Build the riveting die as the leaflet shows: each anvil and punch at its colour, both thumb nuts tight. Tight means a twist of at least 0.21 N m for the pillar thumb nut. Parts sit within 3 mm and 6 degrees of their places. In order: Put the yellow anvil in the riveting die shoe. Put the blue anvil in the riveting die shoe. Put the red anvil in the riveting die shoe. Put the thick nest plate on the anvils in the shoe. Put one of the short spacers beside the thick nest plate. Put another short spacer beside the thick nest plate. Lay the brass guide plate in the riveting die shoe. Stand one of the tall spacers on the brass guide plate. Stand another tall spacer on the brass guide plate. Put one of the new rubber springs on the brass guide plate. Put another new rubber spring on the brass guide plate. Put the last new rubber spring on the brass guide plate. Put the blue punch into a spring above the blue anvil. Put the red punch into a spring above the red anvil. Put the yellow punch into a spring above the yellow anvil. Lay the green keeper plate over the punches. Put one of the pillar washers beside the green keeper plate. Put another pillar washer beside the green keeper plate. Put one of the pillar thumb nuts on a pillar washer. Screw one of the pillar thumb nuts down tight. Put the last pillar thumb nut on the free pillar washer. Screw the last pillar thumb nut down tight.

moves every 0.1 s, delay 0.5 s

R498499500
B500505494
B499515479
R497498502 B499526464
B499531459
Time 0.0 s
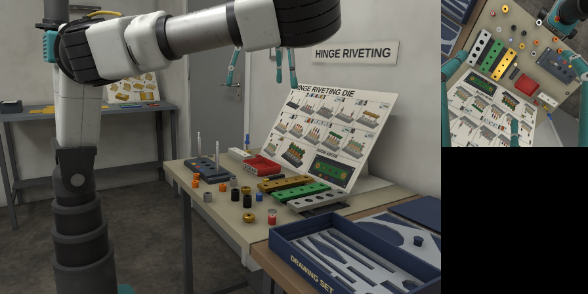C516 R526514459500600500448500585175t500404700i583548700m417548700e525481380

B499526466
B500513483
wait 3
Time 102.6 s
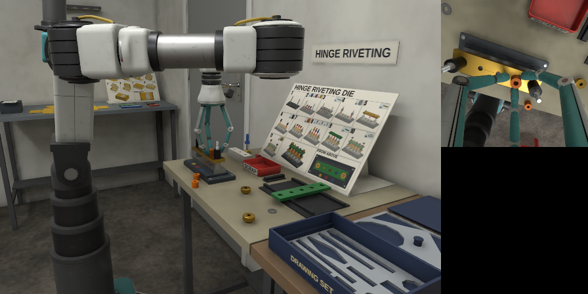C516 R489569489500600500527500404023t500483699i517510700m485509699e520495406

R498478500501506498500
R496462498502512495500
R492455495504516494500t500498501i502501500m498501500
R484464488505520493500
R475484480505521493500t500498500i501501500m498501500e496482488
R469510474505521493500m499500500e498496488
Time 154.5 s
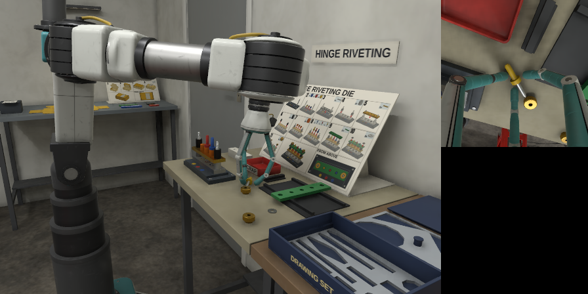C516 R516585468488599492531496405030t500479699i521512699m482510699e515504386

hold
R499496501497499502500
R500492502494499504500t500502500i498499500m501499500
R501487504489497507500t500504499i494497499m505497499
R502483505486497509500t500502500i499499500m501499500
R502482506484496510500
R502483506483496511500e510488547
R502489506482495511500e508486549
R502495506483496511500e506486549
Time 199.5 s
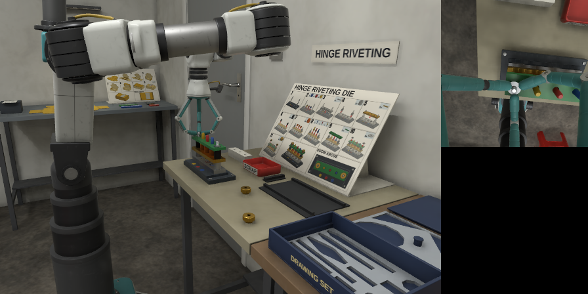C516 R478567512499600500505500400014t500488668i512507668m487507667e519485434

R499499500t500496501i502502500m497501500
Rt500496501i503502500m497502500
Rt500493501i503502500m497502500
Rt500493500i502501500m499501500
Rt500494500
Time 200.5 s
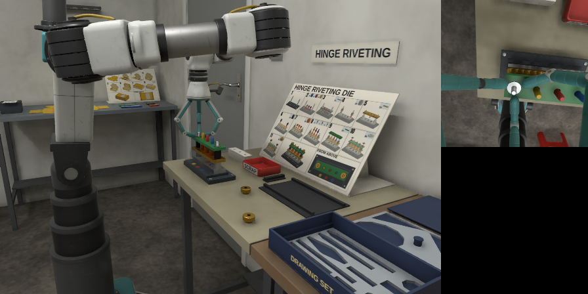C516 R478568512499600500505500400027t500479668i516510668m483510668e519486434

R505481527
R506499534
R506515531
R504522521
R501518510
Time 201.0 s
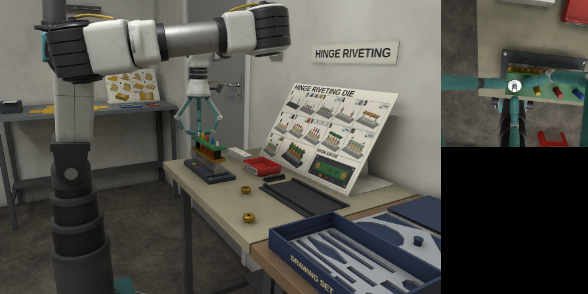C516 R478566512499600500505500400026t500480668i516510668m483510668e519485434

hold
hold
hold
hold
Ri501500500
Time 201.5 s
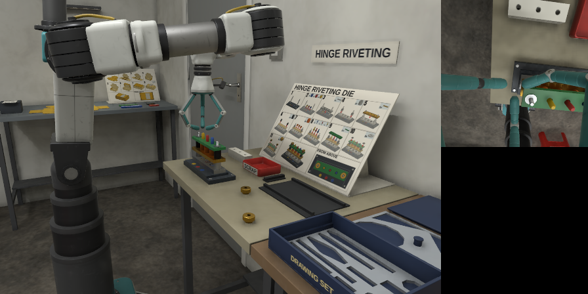C516 R480565523499600499506499400026t500480668i516510668m483510668e517485443

Rt500491510i508504510m493504510
Rt500467526i527515526m473516526
Rt500442530i550529530m450529530
Rt500443518i554531518m446531518
hold
Rt500483499i515509499m485509499
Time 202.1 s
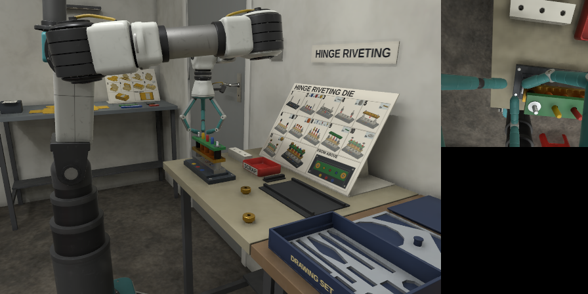C516 R480568524499600500505500400026t500480668i517510668m483510668e517487444

hold
hold
R499489499t500504500i497498500m503498500
R501479494t500510500i492495500m508495500
R505470479t500512500i489494500m511494500
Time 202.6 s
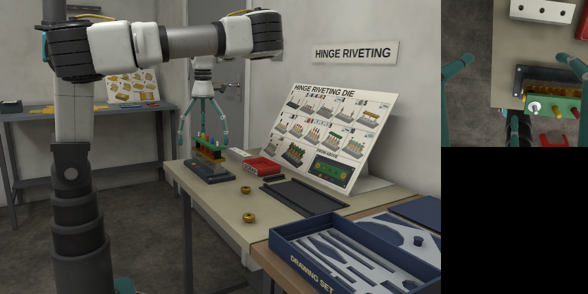C516 R480568524499600500505500400169t500411700i580546700m421546700e517487443

R510469461t500512500i490494500m510494500
R515475445t500512500i490494500m510494500
R518484436t500512500i490494500m510494500e506491430
R518491432t500512500i490494500m510494500e503498425
R518493431t500512500i490494500m510494500e498499423
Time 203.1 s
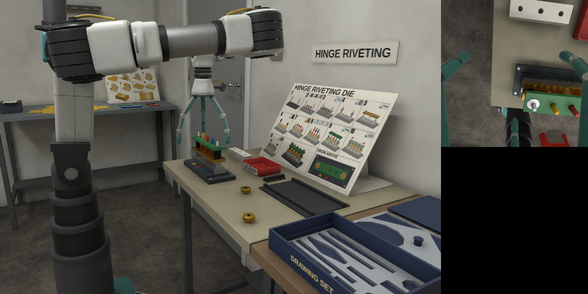C516 R481564523499600500506500400164t500412699i577544700m423545700e517484441

R518493431t500512500i490494500m510494500
R518493431t500512500i490494500m510494500
R518493430499500499500t500512500i490494500m511494500
R519494431t500512500i489494500m511494500
R519494431t500512500i489494500m510494500
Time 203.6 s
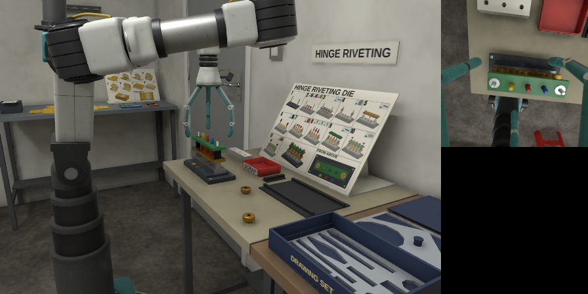C516 R487557502499600500505501400129t500430699i562536700m438536699e519481419

R519494431t500512500i490494500m510494500e463509421
R518493431t500512500i490494500m510494500
R518493431t500512500i490494500m510494500
R518494431t500511500i490494500m510494500
R519495431t500505500i491495500m509495500
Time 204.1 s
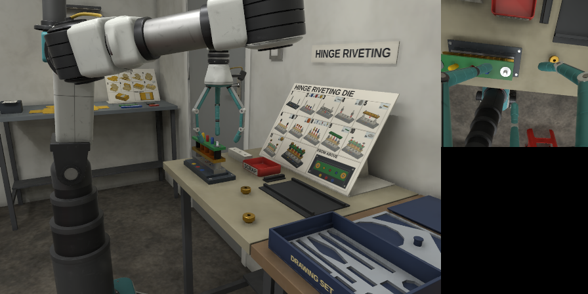C516 R496554470500600501505501400085t500452699i543525699m457525699e511484379

R518499431t500503500i496498500m504498500
R517507434
R515524443t500507498i494496498m506496498
R512542456t500501500i498499500m502499500
R507557473499500499500t500503499i496498499m504497499
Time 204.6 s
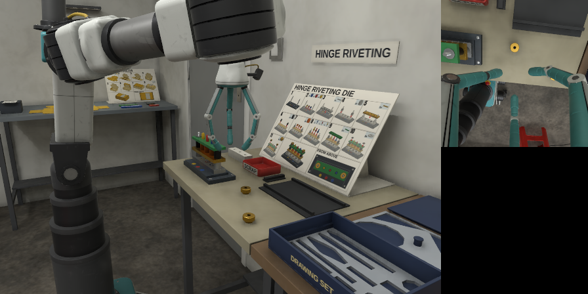C516 R504552441500600501505501400048t500472699i527516700m473516700e492489350

R503563487t500497501i502501501m498501501
R500556496
R499544499
R499526500
hold
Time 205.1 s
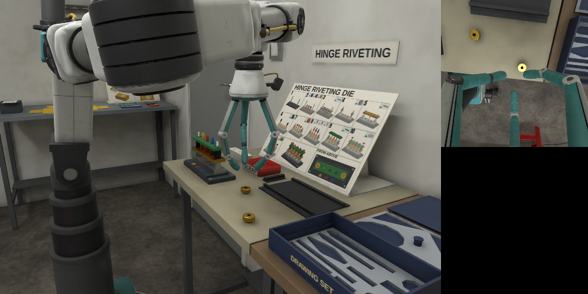C516 R511558418499600501505501400035t500477698i521512698m479512698e475495337

R499503501
hold
hold
hold
R498503501
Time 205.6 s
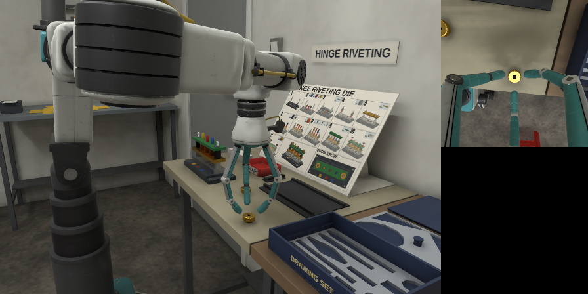C516 R512580414500600500505500400039t500474699i523513699m477513699e472498335

R498508501
R499513501
R499513501
R499509501
hold
hold
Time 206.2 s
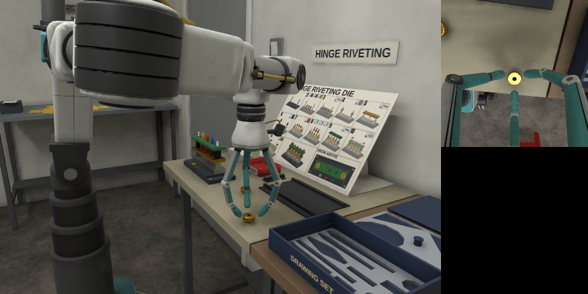C516 R512581414500600500505500400039t500474699i523513699m477513699e472498335

Rt500502500i498499500m502499500
Rt500508500i493496500m507496500
Rt500501500i498499500m502499500
Rt500505499i493496498m507496498
Rt500509497i488493496m512493496
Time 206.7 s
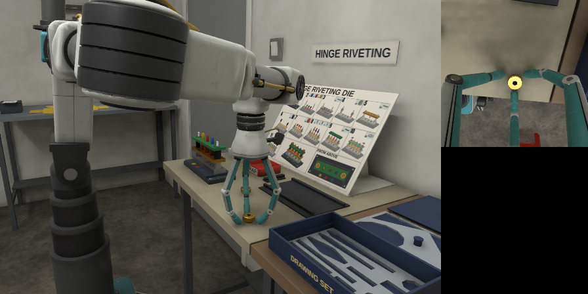C516 R512586414500600500505500400039t500474699i523513699m477513699e473498336

Rt500511497i488493496m513493496
hold
Rm509495497
hold
hold
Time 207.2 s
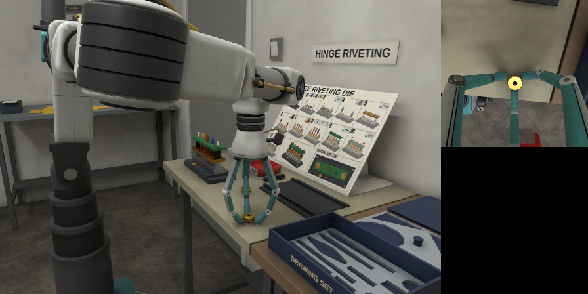C516 R512586414500600500505500400026t500480699i517509698m483509698e473498336

R497491505500498500500
R495483511500496500500
R490475527500494500500
R484471542500492500500e530493519
R480470554500490500500e540489528
R478469558500489500500
R477469559500489500500
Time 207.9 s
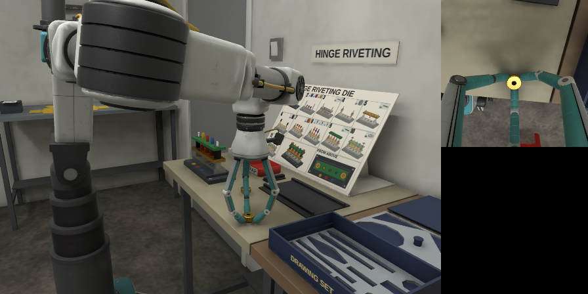C516 R511585415500600500506500400022t500482698i515508698m485509698e474498336

R477470559500489500500
R477470559500489500500
R477470559500490500500
R477470559500490500500e537481558
R477470560500489500500e533478561
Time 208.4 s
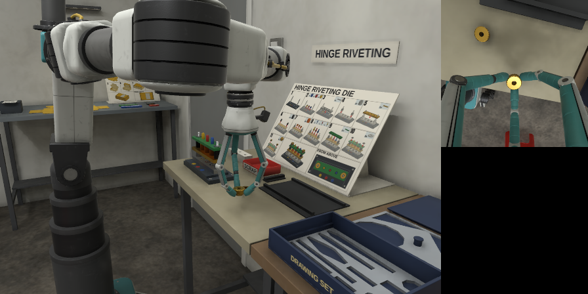C516 R505573433500600500519500402022t500482698i515508698m485509698e491494349

R477469560500489500500m508494497
R477470560501489501500
R477470559501489501500
R477470559501490500500
R477470559500490500500e509478565
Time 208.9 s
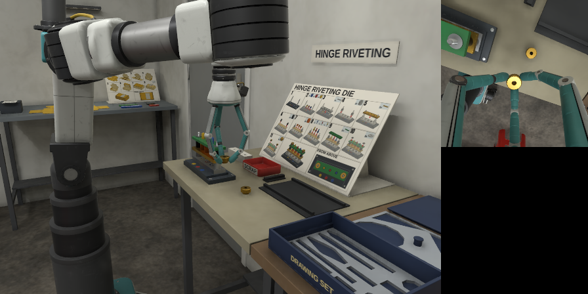C516 R497563455501600500532499405022t500482698i515509698m485509698e506488368

R477470559500489500500
R477474560500488500500
R477481559501487500500
R479502553501486500500
R483524543501485500500
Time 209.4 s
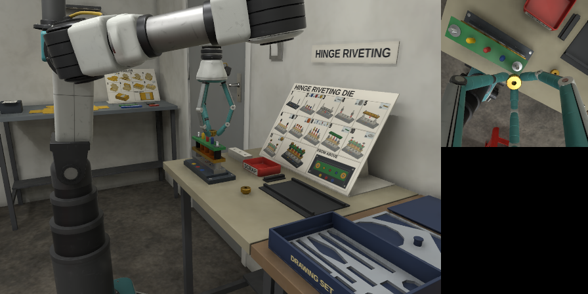C516 R488549483500600500548500412022t500482698i515509698m485508698e517477403

R489535527501487500500i492493497
R494533514501491500500
R497521505
hold
hold
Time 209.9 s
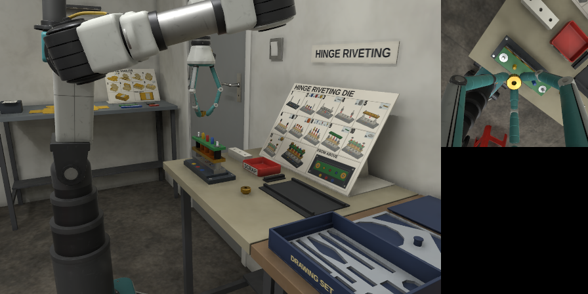C516 R480543507500600500563500422022t500482698i515509698m485508698e517474429

hold
hold
hold
R498500500
R498501500e500498498
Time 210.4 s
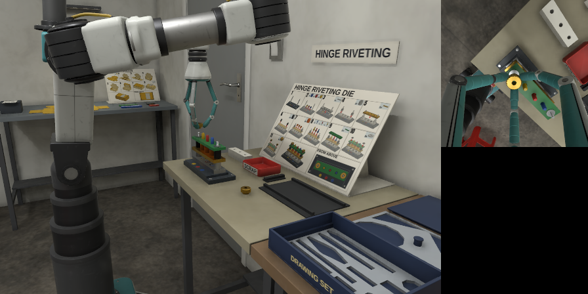C516 R478554512500600500571500429022t500482698i515508698m485508698e518479433

hold
R499501500
R499502500
R499504500
R499505501
R498506501
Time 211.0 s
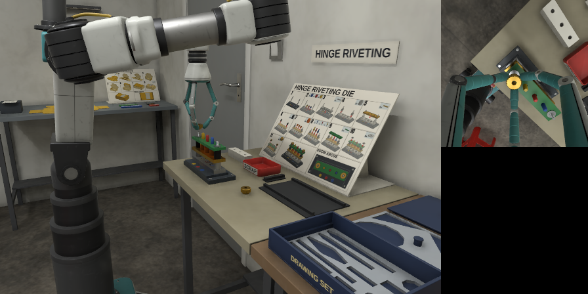C516 R478554512500600500571500429022t500482698i515508698m485508698e518478433

R498506501
R498506500
R499506500
R499505500
hold
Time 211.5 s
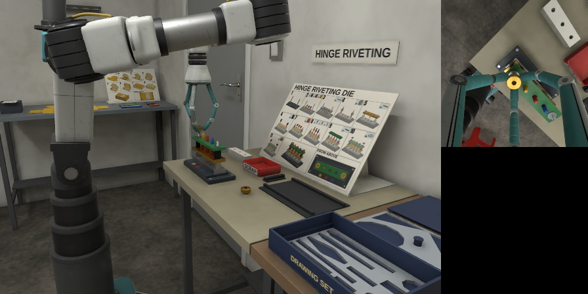C516 R478556512500600500571500429022t500482698i515508698m485508698e518479433

hold
hold
R498499500500523500500t500510497i488492495m511493496
R498499500500545500500t500517494i479487491m520488492
R499499500500562500500t500521493i474485489m524484490
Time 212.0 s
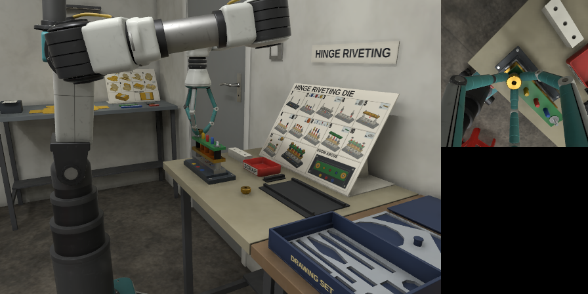C516 R478559512500600500571500429022t500482698i515508698m485508698e518481433

R499499501500569500500e498491500
R499499501500571500500i474485489
R499499501500572500500m523484489
R499499501500571500500
R499499500500571500500e498489498
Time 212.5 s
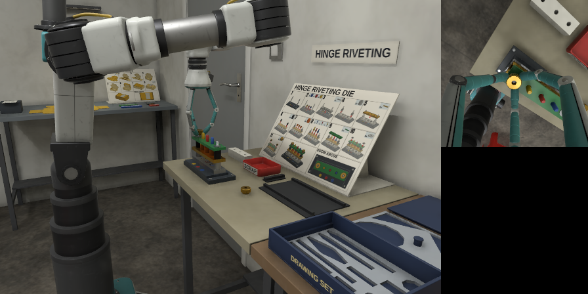C516 R478559512500600500547500412021t500482698i515507698m487509698e518480433

R500499500500572500500
R500499500500572500500
R500499500500572500500
R500499500500571500500e497487498
R500499500500571500500i477483489m524483489
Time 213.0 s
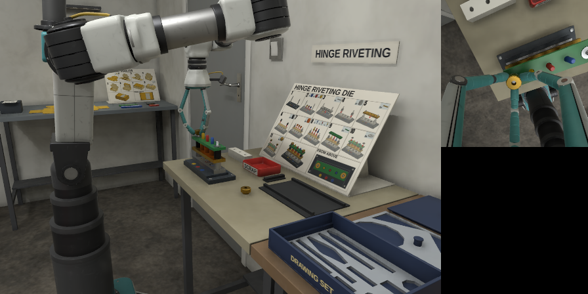C516 R477559512500600500450500414020t500482698i514508698m486508698e518477433

R500499500500572500500
R500499499500572500500
R500499499500568500500t500515495i482487492m518486492
R500499499500549500500t500505499i494495498m506495498
R499498499t500499500i500501500m499500500
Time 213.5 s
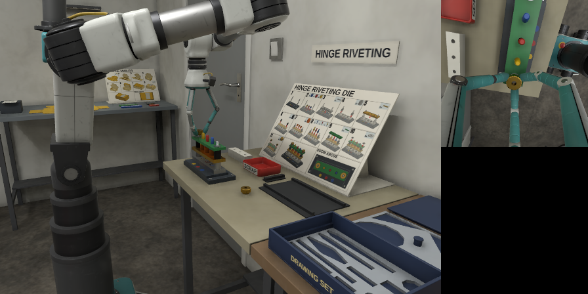C516 R477559512500600500400500508020t500483698i513508698m486509698e516470433

R499495499t500498500i501500500m499500500
R499492499t500498500i501500500m498500500
R499492500t500498500i501500500
Rt500499500i500500499
hold
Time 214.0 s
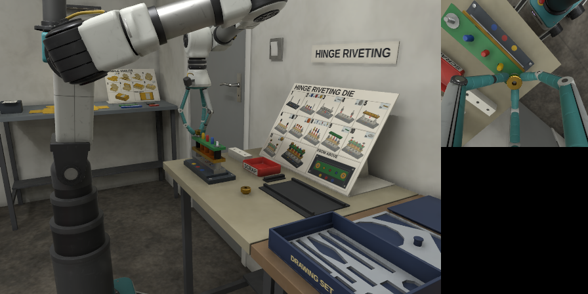C516 R478559512500600501438500579023t500482698i515509699m485510699e515466433

Rm501499499
hold
hold
R498499501
R498499502499497500500
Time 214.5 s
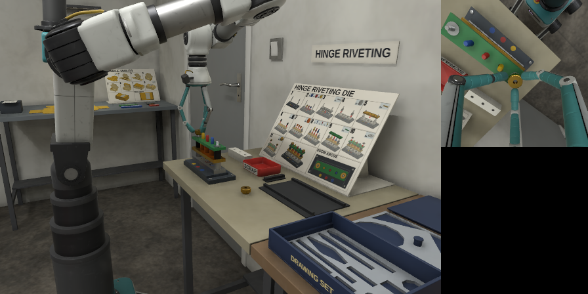C516 R478557512500600500440500580028t500480698i517510698m482511699e514465433

R498499502499479500500
R498499501499458500500m502499499e503508500
R498499500500443500500i501500500m500501500
R499499500500436500500t500499501i502501501m498501501
R498500501500434500500
R499500501500433500500
R498499501500433500500t500499500m499501500e504513498
R499499500500433499500t500498500i501500500
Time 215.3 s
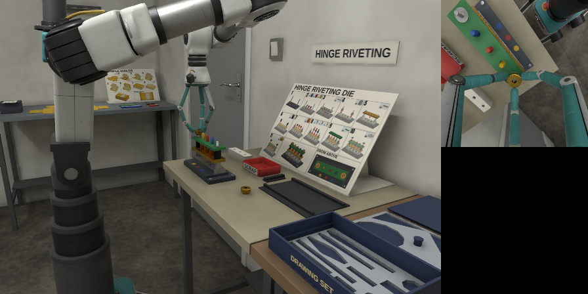C516 R478557512500600500420500560026t500480698i517510698m484510698e515466434

R499499500500433499500m499501500
R499499500500432500500i501501501m499500501
R499499501500432500500i501501501
R499499501500433500500e503511498
R498499501500433500500
